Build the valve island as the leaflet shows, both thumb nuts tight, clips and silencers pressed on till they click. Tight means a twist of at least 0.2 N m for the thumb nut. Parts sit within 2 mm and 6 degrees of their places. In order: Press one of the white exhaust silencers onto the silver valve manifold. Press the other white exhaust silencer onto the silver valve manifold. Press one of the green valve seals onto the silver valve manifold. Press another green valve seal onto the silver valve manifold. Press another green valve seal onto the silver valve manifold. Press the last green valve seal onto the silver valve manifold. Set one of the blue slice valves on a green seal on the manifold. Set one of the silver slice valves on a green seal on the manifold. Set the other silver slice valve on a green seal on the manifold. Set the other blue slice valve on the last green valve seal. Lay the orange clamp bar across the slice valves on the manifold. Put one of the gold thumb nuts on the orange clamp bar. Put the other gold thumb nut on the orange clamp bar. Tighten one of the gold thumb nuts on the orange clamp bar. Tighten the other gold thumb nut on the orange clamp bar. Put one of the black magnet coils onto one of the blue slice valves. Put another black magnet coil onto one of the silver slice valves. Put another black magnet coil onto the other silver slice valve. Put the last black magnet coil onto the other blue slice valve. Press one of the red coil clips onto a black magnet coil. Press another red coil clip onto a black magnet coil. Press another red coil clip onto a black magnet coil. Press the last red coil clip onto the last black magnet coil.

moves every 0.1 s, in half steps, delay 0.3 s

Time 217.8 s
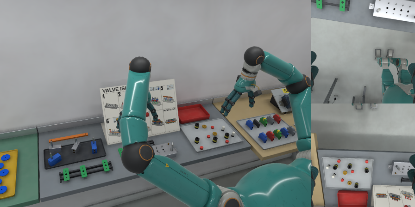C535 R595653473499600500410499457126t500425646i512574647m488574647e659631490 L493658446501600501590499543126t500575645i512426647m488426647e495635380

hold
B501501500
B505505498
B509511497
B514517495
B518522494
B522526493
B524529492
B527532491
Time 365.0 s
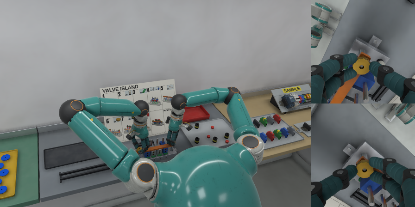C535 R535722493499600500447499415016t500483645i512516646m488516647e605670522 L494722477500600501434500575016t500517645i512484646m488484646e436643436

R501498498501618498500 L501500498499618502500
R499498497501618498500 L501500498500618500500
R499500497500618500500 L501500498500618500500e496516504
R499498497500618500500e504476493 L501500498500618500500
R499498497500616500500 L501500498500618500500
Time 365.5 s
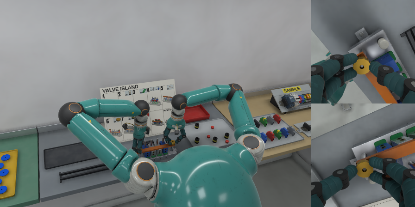C535 R535722492499600500400499509016t500483645i512516646m488516647e606665521 L495722478500600500537500593016t500517645i512484646m488484646e434647438

R498498499498618499500 L501500498498618499500e497512505
R498498499498618499500 L501500498498618499500
R498500499500618500500 L499500497500618500500
R498498499500618500500e500474491 L499500497500618500500e494510499
R498498499500610500500 L499500497500618500500
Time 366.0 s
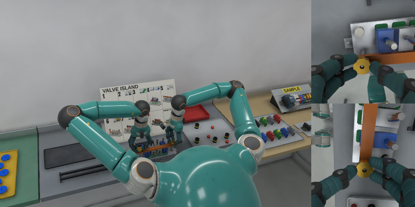C535 R535722492499600500462500593016t500483645i512516646m488516647e606660520 L495722477499600500600501510016t500517645i512484646m488485646e433651439

R498498499500570500500 L499500497500618500500
R498498499500526500500 L498500499498618499500e495514502
L498500499498618499500
L498500499500618500500e496510500
L498500499500618500500
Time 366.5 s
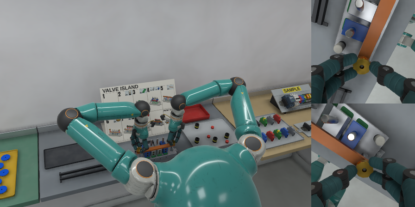C535 R535722492499600500554501584016t500483645i512516646m488516647e605654518 L495722477499600501554501416016t500517645i512484646m488485646e431655439

L498500499500610500500
L498500499500570500500
hold
hold
hold
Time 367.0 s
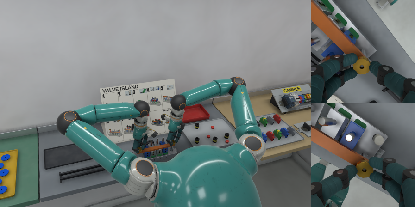C535 R535722492499600500555501583016t500483645i512516646m488516647e605654518 L494722477499600501451500413016t500517645i512484646m488484646e430659440

R500490500t500508497i500494498m500493498 L500492500t500492497i500506498m500506498
R500484500t500499500i500499500m500499500 L500486500500492500500t500501500i500501500m500501500e504488497
R500486500t500498500i500501500m500501500 L501482498500452500500t500502500i500499500m500499500e505478494
R501494498t500496500i500503500m500503500 L501484498500408500500t500502500i500498500m500498500e505478494
Rt500495501i500507500m500507500 L503494499500386500500t500504500i500496500m500496500e507484499
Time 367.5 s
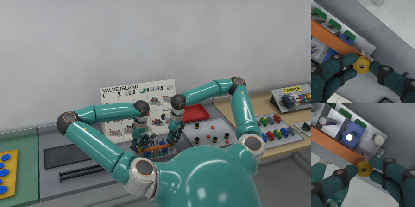C535 R535721492499600500555501583017t500483645i512516647m488517647e605654518 L494722477499600500443500418017t500517645i512483647m488484647e430659440

Rt500496501 L502498501500384500500t500504500i500495500m500495500
Rt500497501 L502500501500382500500m500496500e505486498
R501500498500492500500 L502500501500382500500t500502500m500497500
R501496498500452500500 L502500501502382501500
R500494500500408500500t500499500 L501500503502384501500e506482496
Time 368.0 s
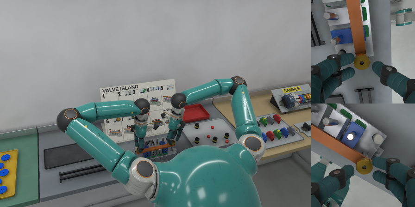C535 R535720492499600500555501583027t500478645i512521646m488522647e606653518 L495719477499600500528500404026t500522645i512479647m488480647e431655439

R502496501500386500500 L501500503500384500500
R502498501500382500500e501520507 L499498502500382500500
R502500501500382500500 L499500502500382500500e504486496
R502500501500382500500 L499500502502382501500
R502500501499382502500 L499500502502382501500e507482495
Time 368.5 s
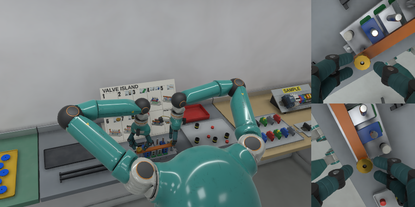C535 R535719492499600500490500600029t500477646i512522646m488523647e606657519 L495719477499600500598501481029t500523645i512478647m488478647e433650438

R502502501500384500500 L500500500500382500500
R501500503502384501500e498516504 L499498502500384500500
R501500503502384501500 L497500501502384501500
R499500502500382500500 L497500501502382501500e507484495
R499500502500382500500 L498500499500382500500
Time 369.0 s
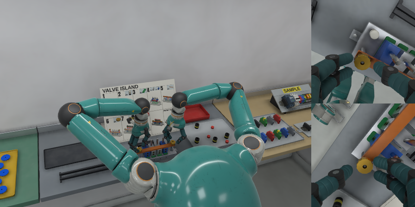C535 R535719492499600500407499537029t500477646i512522646m488523647e606663521 L495719477500600500561500579029t500523645i512478647m488478647e434647437

R499500502500382500500 L500500500500382500500e509482495
R499500502500382500500 L498502499500382500500
R499500502500382500500e496514503 L498506499500382500500e509482495
R497500501500384500500 L498510499500384500500
R497500501500384500500 L498512499502384501500
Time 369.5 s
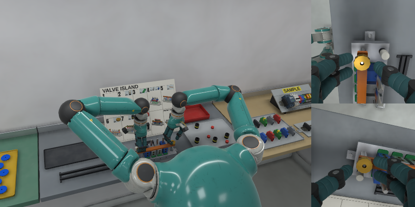C535 R535719492499600500425499434029t500477646i512522646m488523647e605668522 L494719477500600500457500590029t500523645i512478647m488478647e436642436

R497500501500382500500 L499514497502390501500e511488501
R498500499502382501500 L501508498500432500500e509488500
R498502499502382501500 L501502498500476500500
R498506499500382500500e496518503 L500500500500496500500
R498510499500382500500e502502501
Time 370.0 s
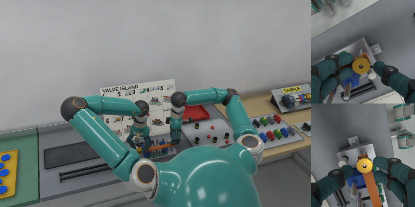C535 R535719493499600500524500403029t500477646i512522646m488523647e603673523 L494722477499600501401499510029t500523645i512478647m488478647e438639435

R499514497500382500500e504492500
R499512497500392500500e502502501
R501508498500432500500e502506501 L500500500
R500502500500474500500e502504501
hold
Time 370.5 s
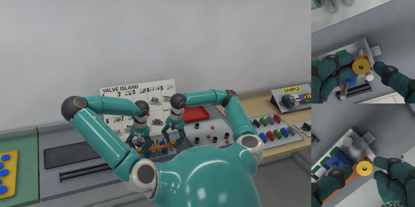C535 R534721492499600500597501477029t500477646i512522646m488523647e603676523 L494722477499600500400499506029t500523645i512478647m488478647e438638435

hold
Rt500505500i500496500m500495500 Lt500497500i500505500m500504500
Ri500495500m500494500 Lt500496500m500505500
Rt500505500m500494500 Lt500496500i500505500m500505500
Rt500505500i500495500m500494500 Lt500496501i500506500m500505500
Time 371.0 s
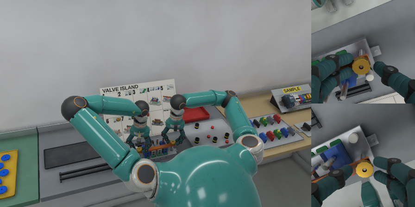C535 R534722492499600500600501497029t500477646i512522646m488523647e602677523 L494722477499600500400499506029t500523645i512478647m488478647e438638435

Rt500501500i500495500m500499499 Lt500496501i500501500m500501500
Rt500502499i500499500m500498499 Lt500495500
Rt500508497i500496498m500493497 Lt500495498i500506498m500506498
Rt500514494i500492496m500489496 Lt500490495i500512496m500511496
R500502500500508500500t500512496 Lt500485493i500516494m500515495
R500502500500548500500t500511496m500490497 Lm500514495
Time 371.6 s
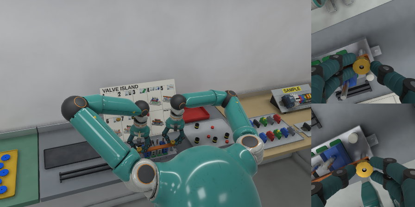C535 R535722492499600500600501497019t500482646i512517647m488518647e602677523 L494722477499600500400499506019t500517646i512482647m488481647e438638435

R500502500500592500500 Lm500514495
R502502501500612500500t500512496i500492498 Lt500485493
R502500501500616500500t500512495m500489496e507484499
R502502501500618500500t500514494i500490497m500488496
R502502501500618500500t500516493i500489496m500487495e510478498 L500498500500508500500
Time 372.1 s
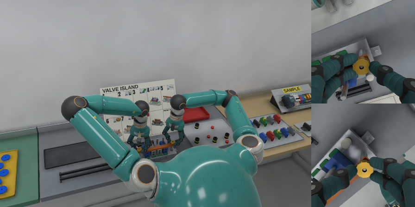C535 R535722492499600500588501453017t500483645i512516646m488517646e603676523 L494722477499600500400499506016t500517645i512484647m488483647e438638435

R503500499498618499500 L499500502500548500500
R501500498498618499500 L501500503501592498500
R501502498500618500500 L501500503501612498500e490518502
R501502498500616500500 L501500503500616500500
R501500498500616500500e508478497 L502498501500618500500
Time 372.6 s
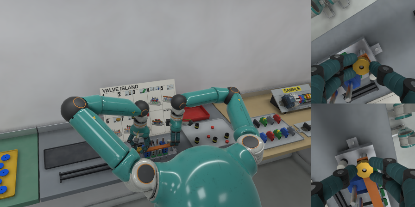C535 R535722493499600500498500400016t500483645i512516646m488516646e604671522 L494722477500600500405500530016t500517645i512484647m488484647e438639435

R501500498500618500500 L502500501500618500500
R502500496500620500500 L502500501500618500500e495512506
R501502498497618501500 L502498501500618500500
R501502498498616499500 L503500499500618500500
R499500497498618499500 L503500499500618500500e496512504
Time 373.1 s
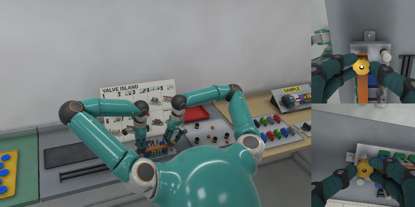C535 R535722492499600500410499456016t500483645i512516646m488516646e605666522 L494722478501600500483500598016t500517645i512484647m488484647e435644437

R499500497500618500500e499478493 L503500499500618500500
R499500497500618500500 L503500499500618500500
R499500497500618500500 L502500496501618498500
R499500497498618499500e499476493 L502498496501618498500e494512499
R499500497498618499500 L501498498500618500500
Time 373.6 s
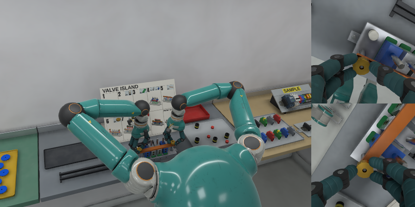C535 R535722492498600500420499560016t500483645i512516646m488516646e606661520 L495722478500600500580500560016t500517645i512484647m488484647e434647438

R498500499500618500500 L499500497500618500500
R498500499500616500500e497478492 L499500497500616500500e495514502
R498500499498610499500 L499500497500616500500
R500500500498570499500 L499500497500618500500e496510500
R501500498500526500500 L498500499500618500500
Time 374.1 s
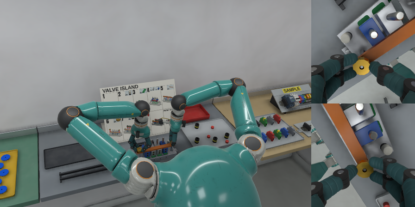C535 R535722492498600500516500599016t500484645i512516646m488517646e606656519 L495722477500600500590500457016t500517645i512484647m488484647e432652439

R501500498 L498498499500618500500e494510499
L498500499500618500500
L497500501500618500500
L497498501500610500500e496512500
L497500501500568500500
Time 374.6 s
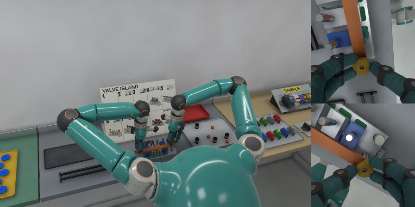C535 R535722492498600500556501583016t500484645i512516646m488517646e606653518 L495722477500600500502500400016t500517645i512484647m488484647e431655439

L500500500500524500500
hold
hold
R501494498t500508497i500494498m500493498 L500492500t500492497i500507498m500507498
R501486498500500500500t500499500i500499500m500499500 L500486500500492500500t500500501i500501500m500501500
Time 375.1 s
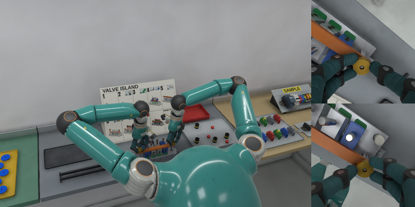C535 R535722492498600500556501583016t500484645i512516646m488517646e606653517 L494723477500600501442500418016t500517645i512484646m488484646e430658440

Rt500498500i500501500m500501500 L500482500500452500500t500501500i500499500m500499500
Rt500497500i500502500m500503500 L501482498500408500500t500502499i500498499m500497499e507478495
R498498499500500500500t500496500i500504500m500505500 L501492498500386500500t500505500i500494500m500494500e507478495
Ri500504500 L502498501500382500500e506482496
Rt500497500 L502502501500382500500i500496500
R502498501500492500500 L502500501500384500500
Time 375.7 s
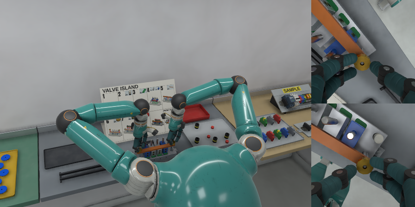C535 R535720491498600500556501583019t500482645i512518646m488518647e606652517 L494720477500600500474500403018t500518645i512483647m488483647e430655439

R502496501500452500500t500498500i500501500m500501500e502502501 L502500501500384500500e505484498
R503494499500408500500 L502500501500382500500
R503496499502386501500 L502500501500384500500e506482496
R502500501500382500500 L501502503500382500500
R502500501500382500500 L499500502500382500500
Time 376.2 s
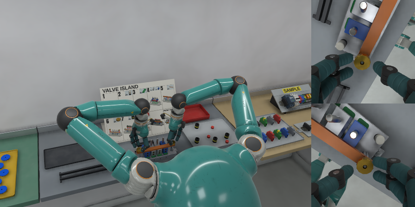C535 R535720492499600500543501590028t500477645i512522646m488522647e606652517 L495719477500600500574500433028t500523646i512478647m488478647e432651438

R502500501500382500500e501520507 L499500502500382500500e505482494
R502500501502382501500 L499498502500382500500
R501500503502384501500 L499498502500384500500
R499502502500382500500e499522506 L499500502500382500500e507484495
R499500502500384500500 L497500501500384500500
